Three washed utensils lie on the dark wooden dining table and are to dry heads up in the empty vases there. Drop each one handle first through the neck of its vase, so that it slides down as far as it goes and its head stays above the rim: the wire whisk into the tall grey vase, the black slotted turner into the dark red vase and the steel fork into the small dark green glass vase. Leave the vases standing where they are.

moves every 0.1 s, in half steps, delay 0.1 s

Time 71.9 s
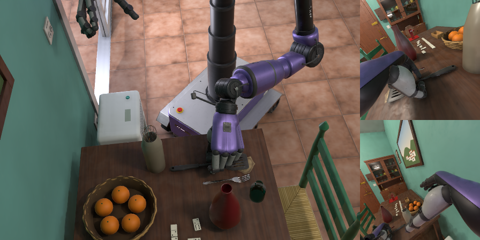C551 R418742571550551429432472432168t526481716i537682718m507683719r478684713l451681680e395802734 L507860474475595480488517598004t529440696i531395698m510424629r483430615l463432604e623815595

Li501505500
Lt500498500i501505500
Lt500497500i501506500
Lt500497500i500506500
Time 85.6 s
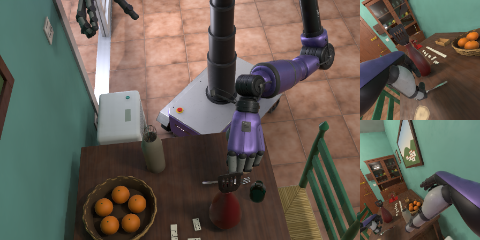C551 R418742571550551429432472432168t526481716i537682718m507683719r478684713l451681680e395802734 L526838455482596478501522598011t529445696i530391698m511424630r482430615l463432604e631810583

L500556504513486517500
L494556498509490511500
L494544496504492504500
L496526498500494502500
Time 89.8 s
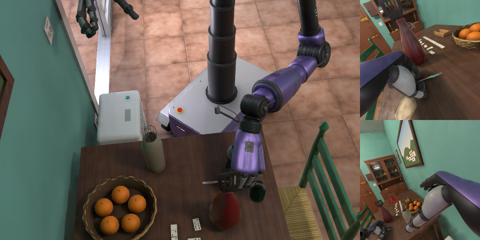C551 R418742571550551429432472432168t526481716i537682718m507683719r478684713l451681680e395802734 L524861454470595488497512599004t529440696i530395698m511424630r482430615l463432604e629812589

Lt500498500i500506500
Lt500497500i500506500
Lt500497500i501506500
Lt500496500i501506499
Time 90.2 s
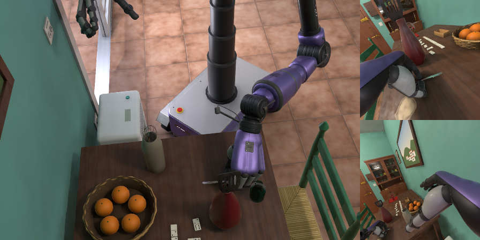C551 R418742571550551429432472432168t526482716i537682718m507683719r478684713l451681680e395802734 L524861454470595488497512599000t529438696i531401699m511424630r482430615l463432604e629812589

Lt500496500i501505499
Lt500496500
Lt500500499i500501500
L500500502t500497498i500504498m500500498r500500498l500500499
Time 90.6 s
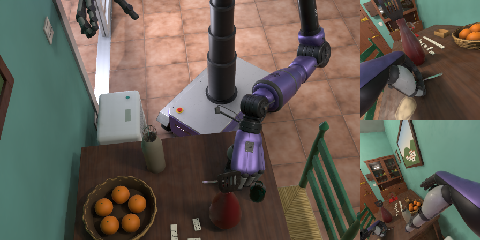C551 R418742571550551429432472432168t526481716i537682718m507683719r478684713l451681680e395802734 L524860454470595488497512599000t530434696i532407699m511424630r482430615l463432604e629812589

Li500505498m500500496r500499497l500499497
Lr500499496
L502500502t500497499m500500497
Lr500500498l501500499
Ll501500499
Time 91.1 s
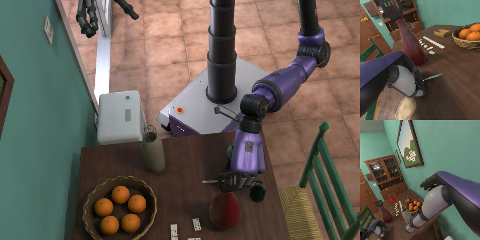C551 R418742571550551429432472432168t526482716i537682718m507683719r478684713l451681680e395802734 L524860454470595488497512599000t529433695i532409698m511424625r483429612l462431601e629812589

hold
L502504502
hold
L502502502
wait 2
L502484502500502498500
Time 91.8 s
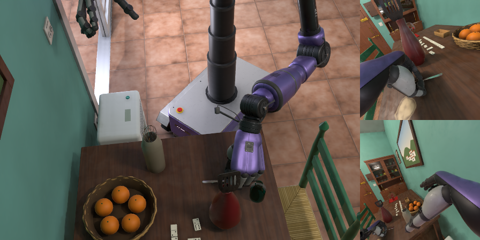C551 R418742571550551429432472432168t526481716i537682718m507683719r478684713l451681680e395802734 L524860454470595488497512599000t529433695i532409698m511424625r483429611l463431600e629812589

L502464502498504496500
L498442504493506489500t500496499m500500499
L493434507489510485500i501503498r500500499l500500499
L487438511486516479500m500500498
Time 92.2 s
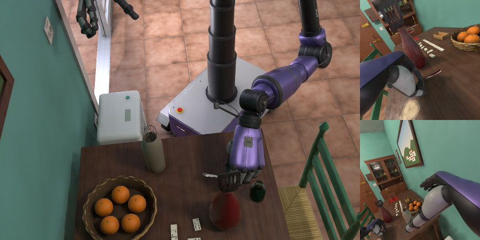C551 R418742571550551429432472432168t526481716i537682718m507683719r478684713l451681680e395802734 L524852454475596485501516599000t529432695i532410698m512424624r483429611l463431600e630812587

L483448513484520475500i500503499m499500499
L483452511482520474500l501500500
L483452513482520474500e498482450
L485454515482520474500t501497499m500500501
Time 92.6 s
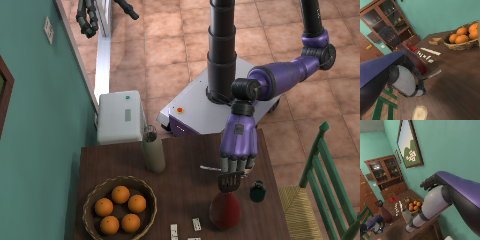C551 R418742571550551429432472432168t526482716i537682718m507683719r478684713l451681680e395802734 L522841456491596474517527595000t529432695i532410698m511424623r483429610l463431599e632809582

L485456515482522474500
L485458513484522475500
L487456511484520475500
L491456509484520475500
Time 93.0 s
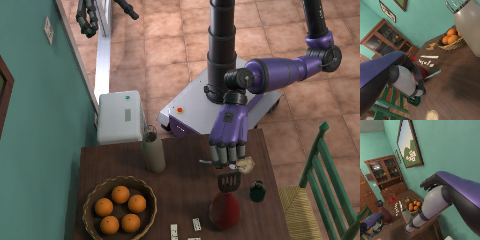C551 R418742571550551429432472432168t526481716i537682718m507683719r478684713l451681680e395802734 L519831458505592460537535586000t529432695i532410698m511424624r483429610l463431599e635806575

L500460506482520474500
L506462500484522477500
L510464497484522477500e524466452
L517466491484520477500e526462452
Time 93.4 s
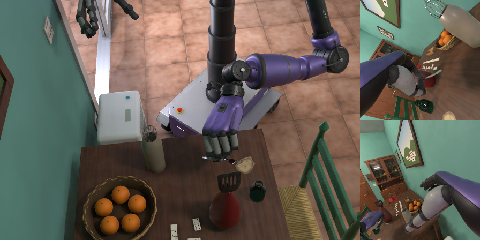C551 R418742571550550429432472432168t526481716i537682718m507683719r478684713l451681680e395802734 L520822457516582446557537573000t529432695i532410698m511424624r483429610l463431599e640801568

L523468488482520476500e530460456
L529468484482520474500e538456457
L538472479484520475500
L542474475484520477500
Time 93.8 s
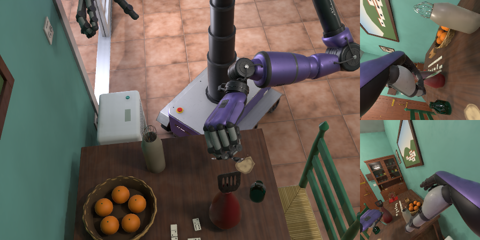C551 R418742571550550429432472432168t526481716i537682718m507683719r478684713l451681680e395802734 L525815453523569432574533558000t529432695i532410698m511424624r483429610l463431599e650791560

L548474472482520476500
L550474472482518474500
L551474470482518474500
L551476470482518474500
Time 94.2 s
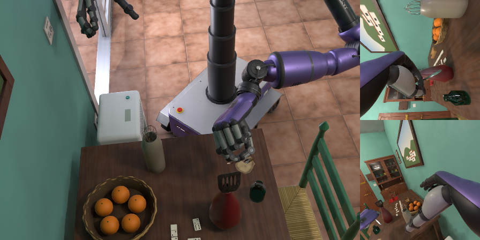C551 R418742571550550429432472432168t526481716i537682718m507683719r478684713l451681680e395802734 L535808446524554419587525542000t529432695i532410698m511424624r483429610l463431599e665777554

L553476470482518476500e543426469
L553480470482518476500
L551484470484516475500
L546496474486514477500
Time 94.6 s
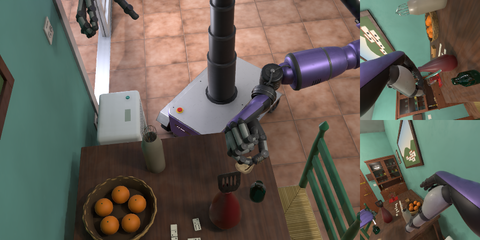C551 R418742571550550429432472432168t526481716i537682718m507683719r478684713l451681680e395802734 L545802439519537409596512525000t529432695i532410698m511424624r483429610l463431599e679758550

L540506479488512481500
L533514485489508485500
L525514490493504489500
L516508495m500499499
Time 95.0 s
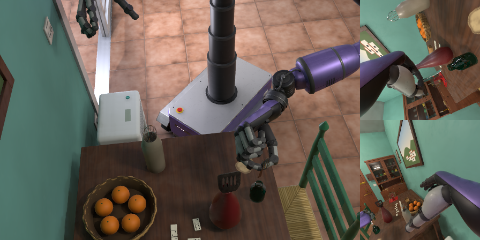C551 R418742571550551429432472432168t526481716i537682718m507683719r478684713l451681680e395802734 L552803434514526404599501515000t529432695i532410698m511424624r483429610l463431599e686746548

Lr500499499l500500499
hold
Lm500500499r500499498
Ll501500499
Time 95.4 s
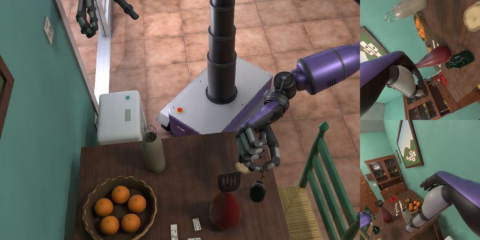C551 R418742571550551429432472432168t526481716i537682718m507683719r478684713l451681680e395802734 L553804433515525404599500515000t529432695i532410698m511423623r483429609l462431599e686745548

hold
L506498502
L508498503
hold
hold
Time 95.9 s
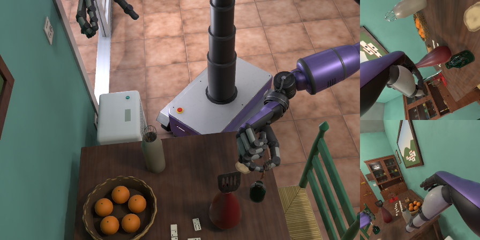C551 R418742571550551429432472432168t526481716i537682718m507683719r478684713l451681680e395802734 L553804433515526404599500516000t529432695i532410698m512423622r483428608l463431598e686745548

hold
L502512502496500502500
L500526502494500505500
L502538504492498505500
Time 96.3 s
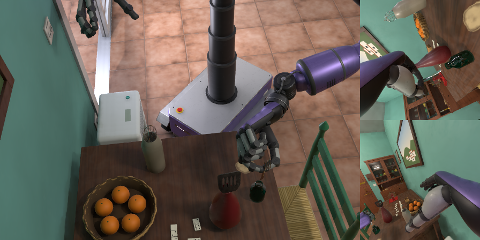C551 R418742571550551429432472432168t526481716i537682718m507683719r478684713l451681680e395802734 L552806434515525404599501515000t529432695i532410698m512424622r483428608l463431598e686747549

L503542506492498505500e470576528
L503550510r499500501e472568526
L505554512496500502500m499500501l500500501e472566528
L507554513496500502500e470562526
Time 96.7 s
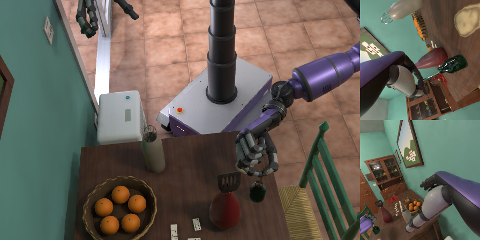C551 R418742571550551430432472432168t526481716i537682718m507683719r478684713l451681680e395802734 L552815434515521403599505516000t529432695i532410698m512424622r483428608l463431598e683760557

L503550510r500500501
L503544508498500502500m500500501l501500501
L503536508
L503530508500500502500
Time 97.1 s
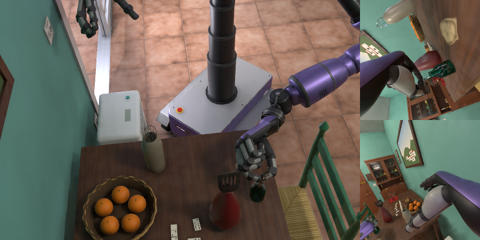C551 R418742571550551429432472432168t526482716i537682718m507683719r478684713l451681680e395802734 L553826436515518403598507516000t529432695i532410698m511424623r482429610l462431599e680770564

L503524506
L503512506
L504502504
hold
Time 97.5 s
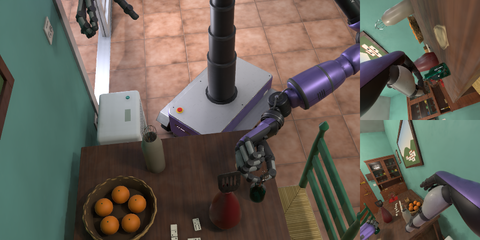C551 R418742571550551429432472432168t526482716i537682718m507683719r478684713l451681680e395802734 L553830437515518403598508516000t529432695i532410698m511424623r482428610l463431600e679774567

Lt500497499
Ll501500499
Lm500500499r500500499
L502498502
L500498500r500500499
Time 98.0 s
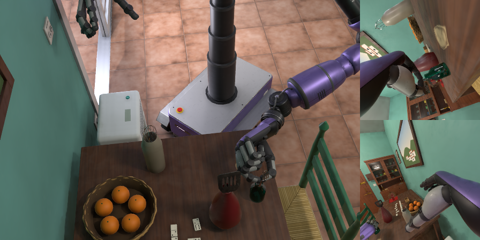C551 R418742571550551429432472432168t526481716i537682718m507683719r478684713l451681680e395802734 L553830437515518403598508516000t529432695i532410698m511424623r483429609l463431599e679774567

hold
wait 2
Ll500500499
Lt500499500i500501500l500500499
Lt500501500i500499500l500500501
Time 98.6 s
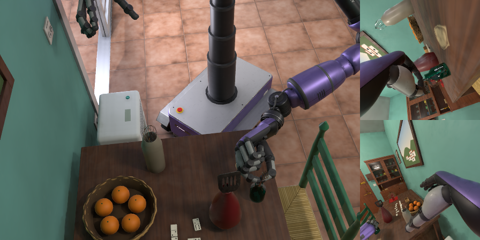C551 R418742571550551429432472432168t526481716i537682718m507683719r478684713l451681680e395802734 L553830437515518403598508516000t529432695i532410698m512424622r483429609l462431598e679774567

Lt500502500i500498500l500500501
Lt500509501i499488500m500500503r500500503l501500503
Lt500516501i497481500m500500504r500500504l501500503
Lt500516501i497481500m499500504l501500503
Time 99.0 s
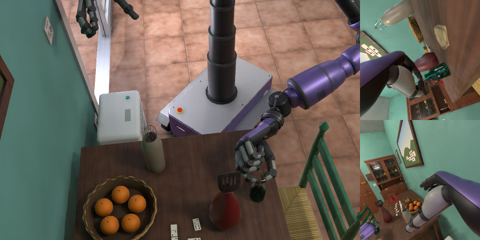C551 R418742571550551429432472432168t526481716i537682718m507683719r478684713l451681680e395802734 L553830437515518403598508516000t529438696i532402698m512424624r483429610l462431600e679774567

Lt500506500i498491500m499500504r500500503l500500503
Lt500499499i500499500m499500504r500501503l501501502
hold
Ll501500501
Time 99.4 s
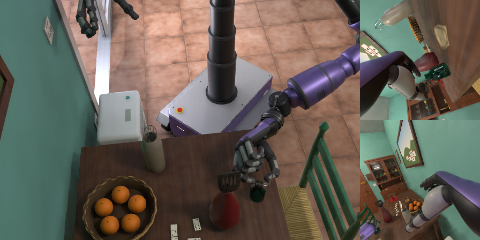C551 R418742571550551429432472432168t526481716i537682718m507683719r478684713l451681680e395802734 L553830437515518403598508516015t529447696i530388698m511424629r483429615l463432604e679774567

hold
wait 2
L500494520t500508500i499494499
L497488540
L495476560500500500500t500506500
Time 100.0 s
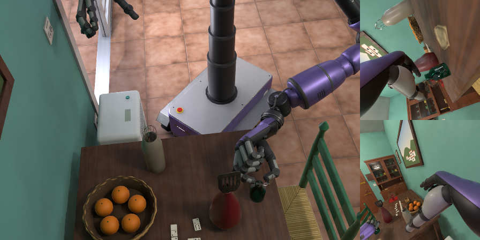C551 R418742571550551429432472432168t526482716i537682718m507683719r478684713l451681680e395802734 L553830438515519403598508516016t529448695i530388698m511424630r483430615l463431604e679774567

L492466570504500500500e504492496
L492450578510498501500e512474481
L491434580516498503500e513460469
L492422576524498504500e514442451
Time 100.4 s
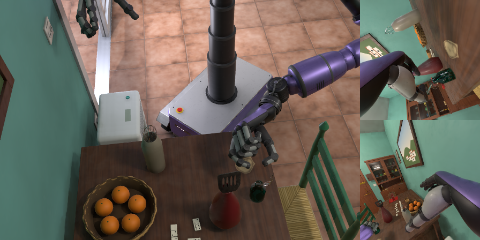C551 R418742571550551429432472432168t526482716i537682718m507683719r478684713l451681680e395802734 L550823452513523404598508516025t529454695i529383697m510424630r483430615l463431604e685768568

L492414568528498502500e509430437
L495422558528496502500e499432434
L498434548524496502500e492446445
L501450536518496501500
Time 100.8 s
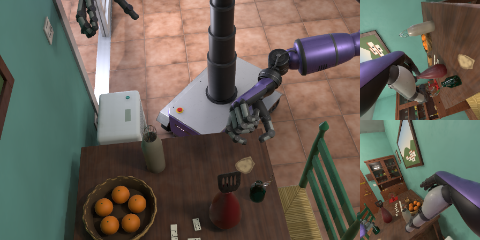C551 R418742571550550429432472432168t526482716i537682718m507683719r478684713l451681680e395802734 L548807468512542410598508517025t529454695i529383697m510424630r483430615l463431604e691748557

L504464524512496501500
L505480512504498500500
hold
hold
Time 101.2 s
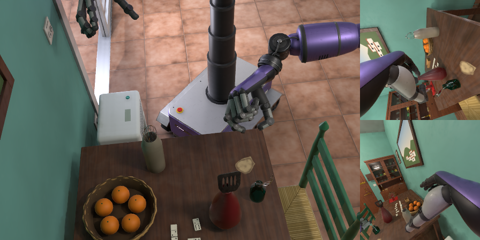C551 R418742571550550429432472432168t526481716i537682718m507683719r478684713l451681680e395802734 L547800474512552415598507518025t529454695i529383697m510424630r483430615l463431604e692738551

hold
hold
hold
L508498501
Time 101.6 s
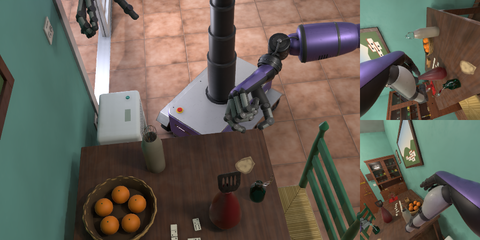C551 R418742571550551429432472432168t526482716i537682718m507683719r478684713l451681680e395802734 L547800474512551415598507518025t529454695i529383697m510424630r483430615l463431604e692739551

hold
hold
L506498502
hold
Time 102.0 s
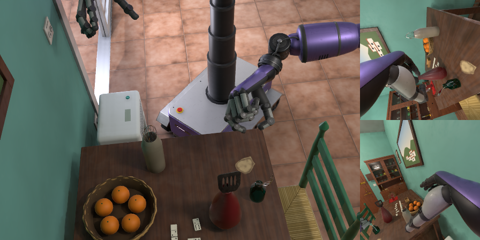C551 R418742571550551429432472432168t526481716i537682718m507683719r478684713l451681680e395802734 L547800474512551415598507518025t529454695i529383697m510424630r483430615l463431604e692738551

hold
hold
hold
hold
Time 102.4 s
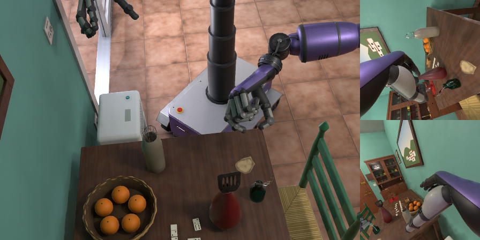C551 R418742571550551429432472432168t526481716i537682718m507683719r478684713l451681680e395802734 L547800474512551415598507518025t529454695i529383697m510424630r483430615l463431604e692738551

hold
hold
hold
hold
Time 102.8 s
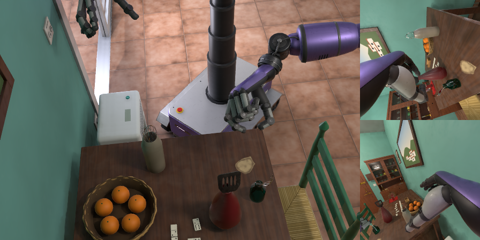C551 R418742571550551429432472432168t526482716i537682718m507683719r478684713l451681680e395802734 L547800474512551415598507518025t529454695i529383697m510424630r483430615l463431604e692738551

done
